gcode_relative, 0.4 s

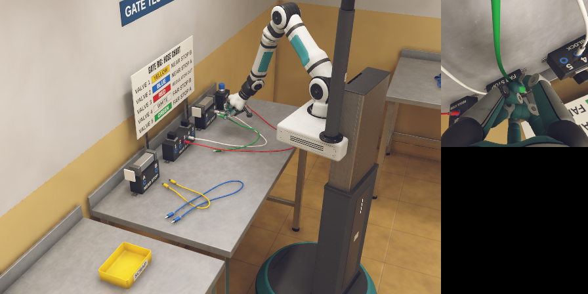R 626 -73 944, 53 24 -81, 74 32 59, 22, tips 0 24 108, 10 -1 144, -16 -19 80, 5 -8 126, -8 0 144. Base. Camera -714 1765 2131, 51 -69 -52, -80 -60 0

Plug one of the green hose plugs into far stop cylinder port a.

G91 G1 X38.1 Y3.0 Z-34.9 A-0.7 B2.2 C-9.6 S31.4
